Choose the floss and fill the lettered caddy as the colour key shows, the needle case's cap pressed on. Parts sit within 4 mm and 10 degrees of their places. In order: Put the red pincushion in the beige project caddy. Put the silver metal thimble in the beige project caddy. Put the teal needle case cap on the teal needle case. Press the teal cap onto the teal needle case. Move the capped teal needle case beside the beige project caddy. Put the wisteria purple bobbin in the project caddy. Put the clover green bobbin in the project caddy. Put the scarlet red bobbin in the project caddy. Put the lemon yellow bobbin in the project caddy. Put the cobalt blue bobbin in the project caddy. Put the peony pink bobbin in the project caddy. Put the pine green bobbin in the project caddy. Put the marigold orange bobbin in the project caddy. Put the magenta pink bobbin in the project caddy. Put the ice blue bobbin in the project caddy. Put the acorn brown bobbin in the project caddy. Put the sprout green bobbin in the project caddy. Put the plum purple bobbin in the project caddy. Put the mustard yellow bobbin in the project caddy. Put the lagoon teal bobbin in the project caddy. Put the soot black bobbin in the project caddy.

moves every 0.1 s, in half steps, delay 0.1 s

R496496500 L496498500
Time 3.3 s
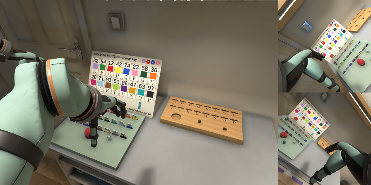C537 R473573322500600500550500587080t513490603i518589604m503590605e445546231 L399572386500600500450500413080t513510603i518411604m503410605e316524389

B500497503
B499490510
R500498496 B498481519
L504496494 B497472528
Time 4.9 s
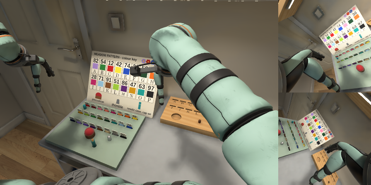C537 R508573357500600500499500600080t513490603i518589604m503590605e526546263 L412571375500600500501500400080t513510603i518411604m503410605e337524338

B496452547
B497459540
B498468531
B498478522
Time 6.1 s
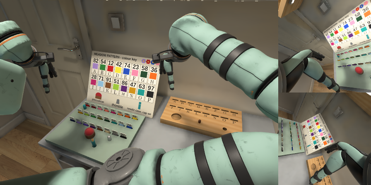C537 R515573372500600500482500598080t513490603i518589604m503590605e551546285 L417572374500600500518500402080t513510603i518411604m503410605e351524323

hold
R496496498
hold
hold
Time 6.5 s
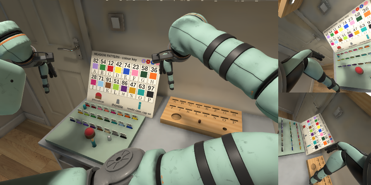C537 R514573372500600500482500598080t513490603i518589604m503590605e551546285 L417572374500600500518500402080t513510603i518411604m503410605e351524323

hold
R498496496
hold
hold
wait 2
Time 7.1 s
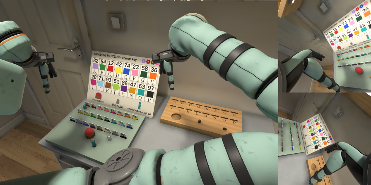C537 R514573372500600500482500598080t513490603i518589604m503590605e551546285 L417572374500600500518500402080t513510603i518411604m503410605e351524323

hold
R498494496
hold
R498494496
R498496496
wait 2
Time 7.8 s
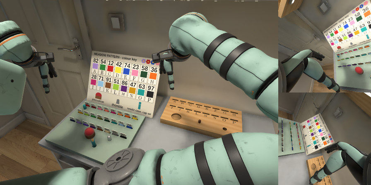C537 R514573372500600500482500598080t513490603i518589604m503590605e551546285 L417572374500600500518500402080t513510603i518411604m503410605e351524323

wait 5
Ri501500500m501500500
Ri502500500
Rm502500500
hold
hold
hold
hold
L478498494500498500500
L457496491500494500500
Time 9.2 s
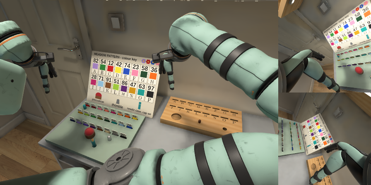C537 R514573372500600500482500598080t513490603i520589604m506590605e551546285 L417572374500600500518500402080t513510603i518411604m503410605e351524323

L439496486500490500500
L429496481500488500500
L421498476500488500500
L420498474500488500500
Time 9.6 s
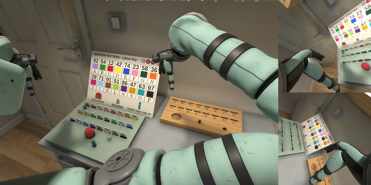C537 R514573372500600500482500598080t513490603i520589604m506590605e551546285 L401572370500600500526500403080t513510603i518411604m503410605e338525316

L422496472500488500500
L428496471498488502500
L442496474498490502500
L455498479500492502500
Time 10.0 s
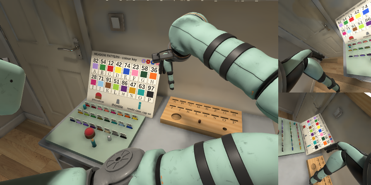C537 R514573372500600500482500598080t513490603i520589604m506590605e551546285 L386571365500600500534500406080t513510603i518411604m503410605e327527307

L475498488
hold
L498498498
hold
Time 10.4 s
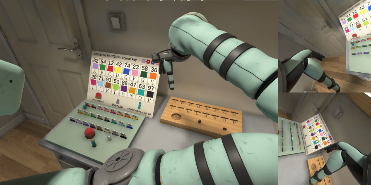C537 R514573372500600500482500598080t513490603i520589604m506590605e551546285 L382572364500600500536500407080t513510603i518411604m503410605e325527305

L498496496
L498496496
L498496496
L496494494
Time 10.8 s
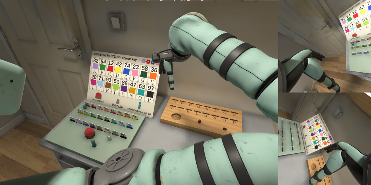C537 R514573372500600500482500598080t513490603i520589604m506590605e551546285 L382571364500600500536500407080t513510603i518411604m503410605e325527305

hold
hold
hold
R498502498
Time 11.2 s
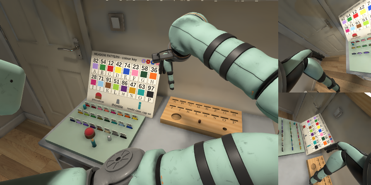C537 R514573372500600500482500598080t513490603i520589604m506590605e551546285 L382571363500600500536500407080t513510603i518411604m503410605e325527304

R498510498
R498520496
R498530496
R496540494
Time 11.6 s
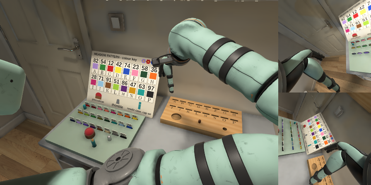C537 R514576372500600500482500598080t513490603i520589604m506590605e551546284 L382571363500600500536500407080t513510603i518411604m503410605e325527304

R497542492
R497534490
R495522488
R495510490
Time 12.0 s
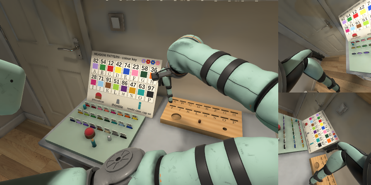C537 R514585370500600500482500598080t513490603i520589604m506590605e551546282 L382571363500600500536500407080t513510603i518411604m503410605e325527304

hold
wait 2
R498498498
R492504501498500502500e509510519
R477514508494500506500e517518539
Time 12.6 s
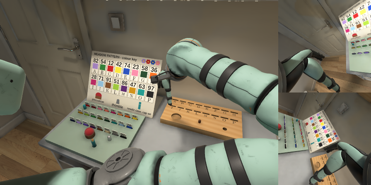C537 R513586370500600500482500598080t513490603i520589604m506590605e550546281 L382571363500600500536500407080t513510603i518411604m503410605e325527305

R461526517491500509500e520524562
R444534522487502511500e520532584
R424540525485502509500e515538605
R406542527485500507500e501536624
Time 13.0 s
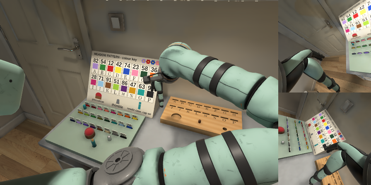C537 R505592373493600492483506598080t513490603i520589604m506590605e555551293 L382571363499600500536500407080t513510603i518411604m503410605e325527305

R390540526488500503500e486534637
R378534519492500497500e466526642
R371528513498500496500e444518640
R369520507505500492500e427506631
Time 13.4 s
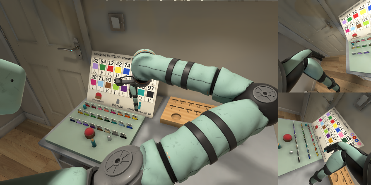C537 R479603380492598482483516597080t513490603i520589604m506590605e548559330 L382571363499600500536500407080t513510603i518411604m503410605e325527304

R374512497511500493500e414500616
R382508490517498493500e405492597
R397504487518498495500e406484576
R417500484518498497500
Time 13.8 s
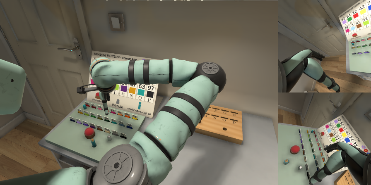C537 R455606380498599489483511598080t513490603i520589604m506590605e534558348 L382571363499600500536500407080t513510603i518411604m503410605e325527304

R439498486514498499500
R463498489510498499500
R484498493
hold
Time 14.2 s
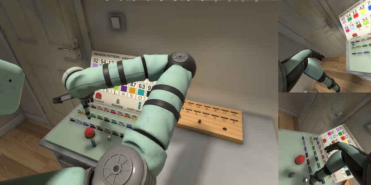C537 R440606378501600500482500598080t513490603i520589604m506590605e519555357 L382571363500600500536500407080t513510603i518411604m503410605e325527304

hold
hold
hold
hold
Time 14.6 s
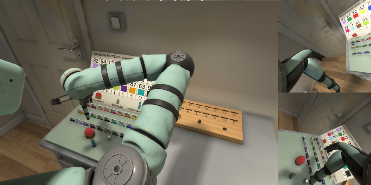C537 R440606378500600500482500598080t513490603i520589604m506590605e519555357 L382571363500600500536500407080t513510603i518411604m503410605e325527304

R492498503500492500500t500503501i500494501m500497500
R483500507500482500500t500508501i500492501m500491500
R479506509500474502500t500511501m500488500
R479512509500468502500t500506500i500495500m500495500
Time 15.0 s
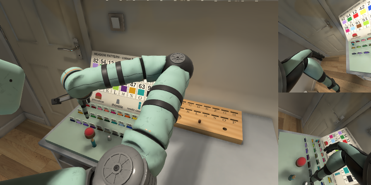C537 R438607379500600500473501596075t513495605i520582605m506584605e519556357 L382571363500600500536500407080t513510603i518411604m503410605e325527304

R481522507502466500500t500504500i500495500m500495500
R481534507502468500500t500503500i500498500m500498500
R481554507500472502500t500511501i500495501m500493500
R483574507500476502500t500502500i500499500m500499500
